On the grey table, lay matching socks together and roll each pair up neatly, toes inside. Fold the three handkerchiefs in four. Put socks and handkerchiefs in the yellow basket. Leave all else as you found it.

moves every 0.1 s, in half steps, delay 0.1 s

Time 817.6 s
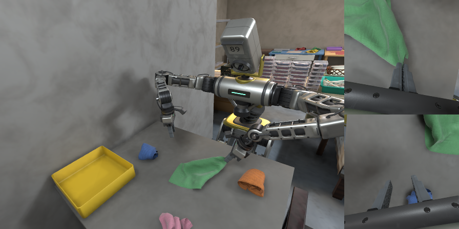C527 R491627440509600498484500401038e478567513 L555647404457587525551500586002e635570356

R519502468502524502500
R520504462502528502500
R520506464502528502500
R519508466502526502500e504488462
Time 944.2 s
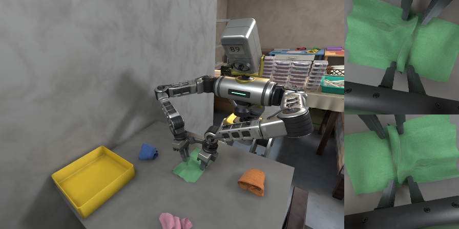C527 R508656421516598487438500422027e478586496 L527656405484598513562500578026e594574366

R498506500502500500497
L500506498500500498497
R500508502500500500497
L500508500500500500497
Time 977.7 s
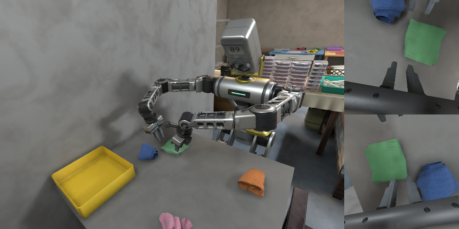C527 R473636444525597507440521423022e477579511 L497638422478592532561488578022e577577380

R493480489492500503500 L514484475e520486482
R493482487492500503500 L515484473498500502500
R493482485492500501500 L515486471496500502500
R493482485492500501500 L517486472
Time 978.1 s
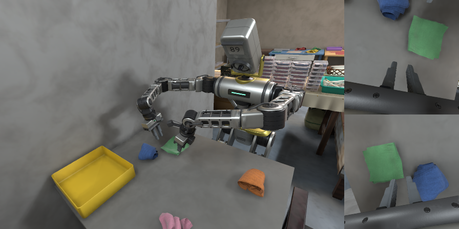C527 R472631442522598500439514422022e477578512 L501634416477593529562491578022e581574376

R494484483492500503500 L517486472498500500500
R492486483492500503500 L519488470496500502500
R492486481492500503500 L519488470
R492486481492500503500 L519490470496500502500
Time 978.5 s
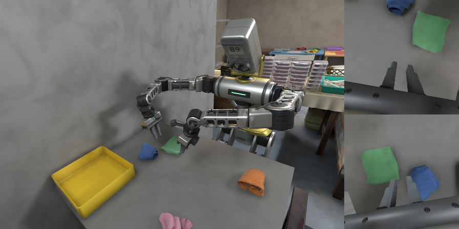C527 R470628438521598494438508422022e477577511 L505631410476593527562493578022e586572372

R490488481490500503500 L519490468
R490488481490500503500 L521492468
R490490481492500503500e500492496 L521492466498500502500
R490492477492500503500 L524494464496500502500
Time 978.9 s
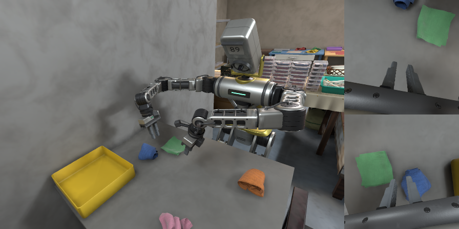C527 R468625434518597487438501421022e477577511 L509629403475594525562496579022e591571368

R490494477492502503500 L526494464496500502500e532488483
R490496477492502503500 L526496464496500500500e530490485
R490496477492500503500 L524498464496500500500e527494487
R492498481494500503500 L519498474
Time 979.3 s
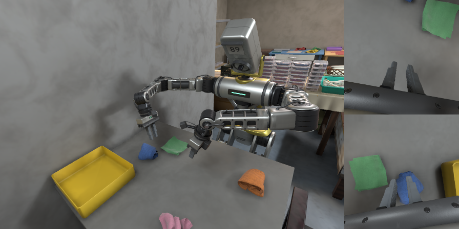C527 R466624430516597482438496422022e477576509 L513627396474594523562498579022e598569365

R495500489496500502500 L512500483
R498502496 L505500492
hold
R500500500
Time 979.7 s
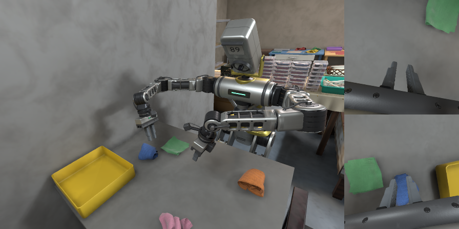C527 R465623426515596478438492422022e477576508 L517627391474594521562499579022e601569363

hold
L500500500500500502512
L501500492500498502500
L502500480500494502500
L504502464502486504500
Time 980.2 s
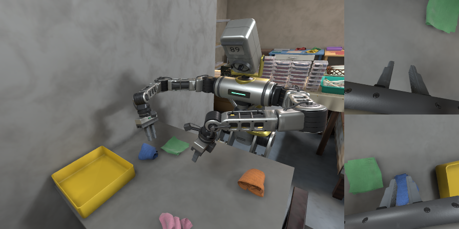C527 R465623426515596478438492422022e477576508 L517627391473594521561500579034e602569363

L505502450503478508500
L506504442503476508500
L506504444503476508500
L505506446503476508500
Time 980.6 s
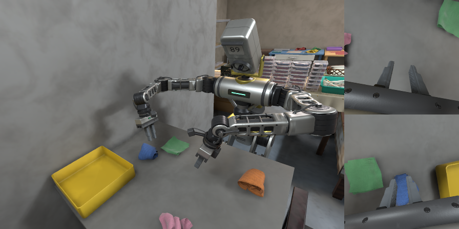C527 R465623426515596478438492422022e477576508 L518627381466592518550501587034e608570360

L503506448503476508500e529502491
L503508450501476508500e525502492
L501506450501476508500e523500494
L501510452503476508500
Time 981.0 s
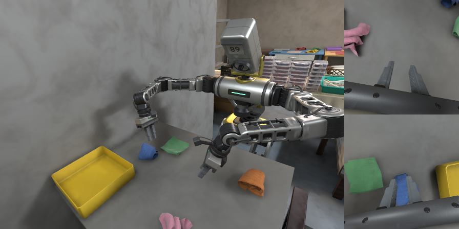C527 R465623426515596478438492422022e477576508 L519629371459590514536501593034e614571358

L499508454503476508500
L498510458503476508500
L498510458501476508500
L498512460501476508500
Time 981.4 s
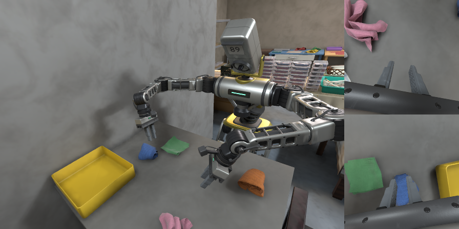C527 R465623426515596478438492422022e477576508 L519631360450586507516501599034e618573357

L496512459501476508500
L496516461499474508500
L496518463499474508500
L493520465499476506500
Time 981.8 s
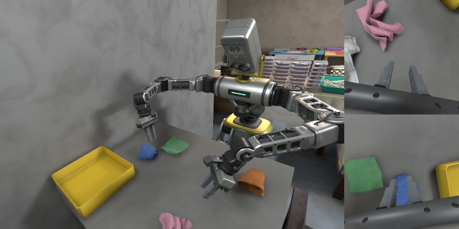C527 R465623426515596478438492422022e477576508 L518634351445583498497501600034e619575356

L493522465499476506500
L493526469499476508500
L495526471499476508500e492504501
L496520480498482504500
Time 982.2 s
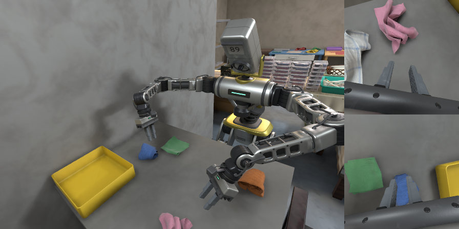C527 R465623426515596478438492422022e477576508 L517638344442580487479501598034e619577356

L495510487498490504500
L497504494500496502500
hold
hold
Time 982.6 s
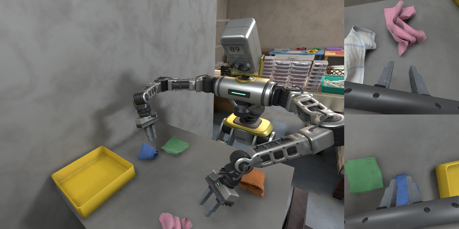C527 R465623426515596478438492422022e477576508 L516642340441579481470501596034e617577357

hold
L498506500
L494512497
L486522497
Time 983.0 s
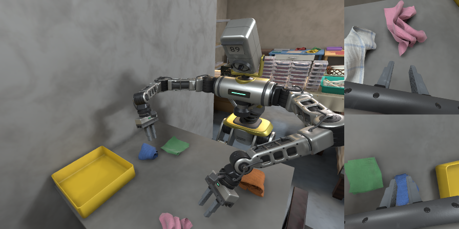C527 R465623426515596478438492422022e477576508 L516642340441579481470501596034e617577357

L480528494500498500500
L477530494
L475528491
L473526491
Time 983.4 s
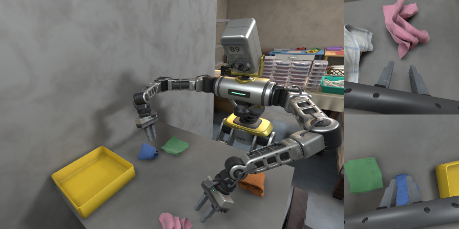C527 R465623426515596478438492422022e477576508 L512647339441579481470501595034e612581358

L471524491
L469522491
L471520489
L477512492
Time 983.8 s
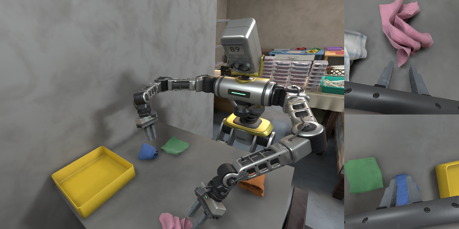C527 R465623426515596478438492422022e477576508 L506653337441579481470501595034e605586361

L484506494
L492502497500500500500
L498502500
hold
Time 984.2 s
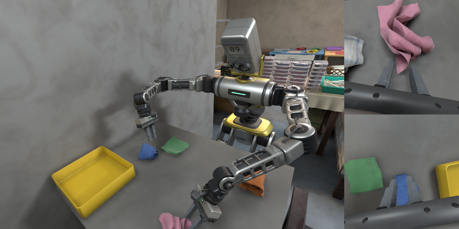C527 R465623426515596478438492422022e477576508 L502655336441579481470500595034e601589363

hold
L496500498
L490500495502500500500
hold
L498500498
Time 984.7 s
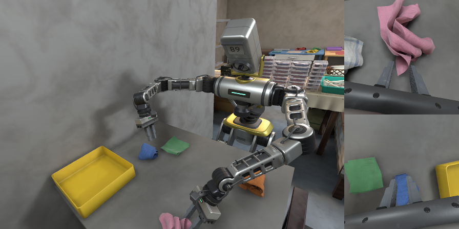C527 R465623426515596478438492422022e477576508 L501655335441579482470500595034e600589363

hold
hold
L500500500500500500496
hold
L500500500500500500496
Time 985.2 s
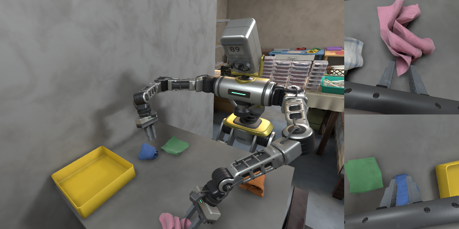C527 R465623426515596478438492422022e477576508 L501655335441579482470500595030e600590363

hold
L500500500500500500496
hold
L500500500500500500496
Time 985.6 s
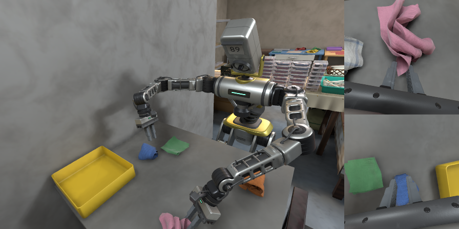C527 R465623426515596478438492422022e477576508 L501655335441579482470500595022e600590363

hold
L500500500500500500496
hold
L500500500500500500496
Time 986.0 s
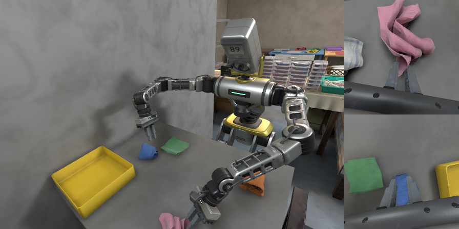C527 R465623426515596478438492422022e477576508 L501655335441579482470500595014e600590363

hold
L500500500500500500497
hold
L500500500500500500497
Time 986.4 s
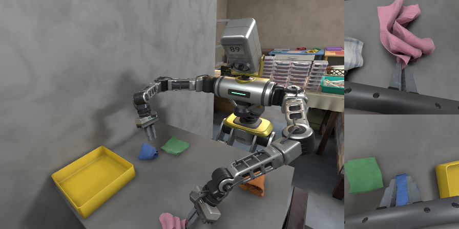C527 R465623426515596478438492422022e477576508 L501655335441579482470500595004e600590363

hold
hold
hold
hold
L500500500500500500505
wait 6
L504498504
L511494513
L520488524e525472486
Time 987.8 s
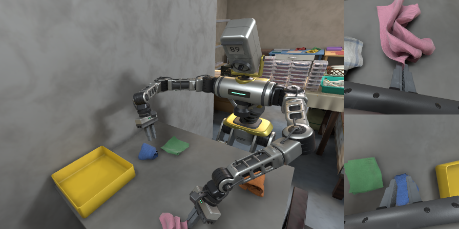C527 R465623426515596478438492422022e477576508 L501655336441579482470499595002e600589363

L531484533e530460483
L534484540e534466483
L536486540
L536492540500498496500
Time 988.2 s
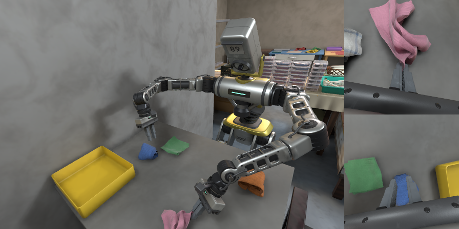C527 R465623426515596478438492422022e477576508 L506652341441579481470500595002e606583360

L536492540503494490500
L536494540503492488500
L536494540505492488500
L536494540505490486500e508478499
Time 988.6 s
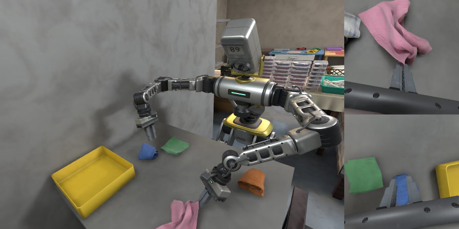C527 R465623426515596478438492422022e477576508 L514650351446582481466500594002e612579358

L536496542505490486500e504476500
L534496542505492486500
L536498540505492488500
L536498542505490488500
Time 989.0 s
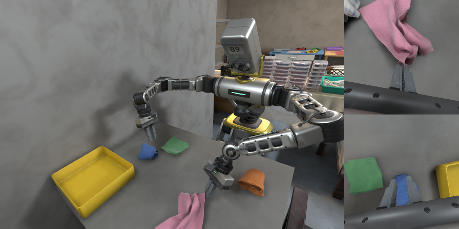C527 R465623426515596478438492422022e477576508 L522648359455587480460500592002e613574358

L536500542505490488500
L534500542505490488500
L534500540507488491500e500486502
L534500542507488491500
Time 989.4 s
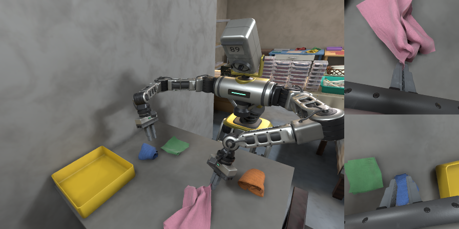C527 R465623426515596478438492422022e477576508 L530648368464591481453500588002e614573358

L536500542507488491500
L536500542507488491500
L536500542507486491500
L536500542507486489500
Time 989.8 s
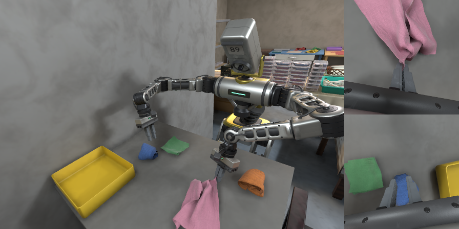C527 R465623426515596478438492422022e477576508 L538648377472594482445499584002e614571358

L534500542505488490500
L534500542505488490500e492492503
L532500539507488491500e489492505
L525500531505490492500
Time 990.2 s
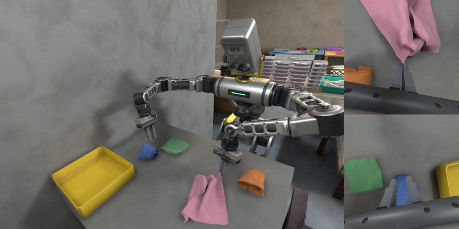C527 R465623426515596478438492422022e477576508 L545648386480597484438500578002e613570359

L516500520502494496500
L507500509502498498500
hold
hold
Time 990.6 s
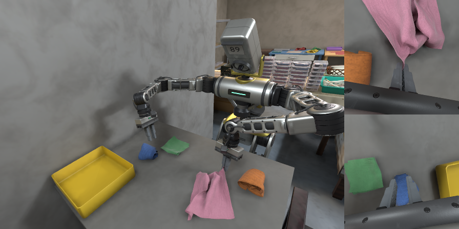C527 R465623426515596478438492422022e477576508 L549648391484598485434501575002e612569359

hold
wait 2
R507500495502498500478
R517500488502498502500 L500500500502500502500
R533502475506494505500 L500500500504502502500
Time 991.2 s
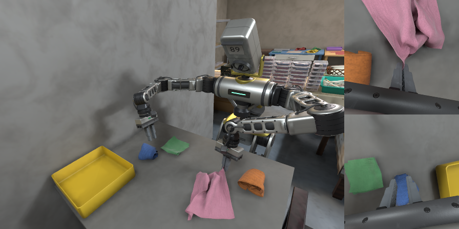C527 R465623426515596478438492422022e477576507 L549648391484598486434500575002e612569359

R546504466508492505500 L500500500504502504500
R552508463510492505500 L500502498506502505500
R552508465510492505500 L500502500506502505500
R552510465508490505500e506488456 L500500500506504505500
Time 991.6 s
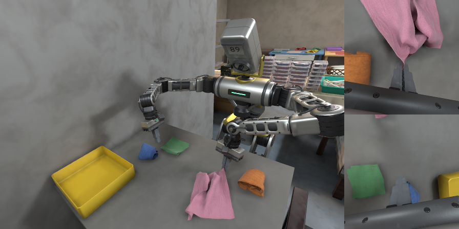C527 R472624421513598483442493419000e477575500 L549648391482598489435497576002e615570358

R552510467508490505500e508488455 L500500500506504505500
R552510467510492505500 L502502500506502505500
R552512467510492505500 L502502500506502505500
R551514469508492505500 L500500500506504505500
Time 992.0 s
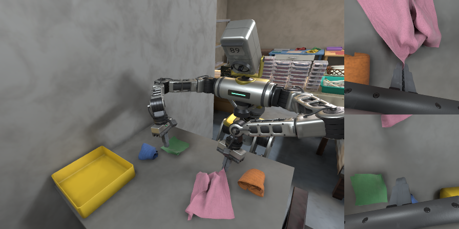C527 R485627413510599491448498414000e479574489 L549649391478597494437491577002e619572357

R553514471506494503500 L500500500506504505500
R555516469 L500500500508504505500
R557518469 L500502500508504505500
R559520470 L498502500508504505500e517500496
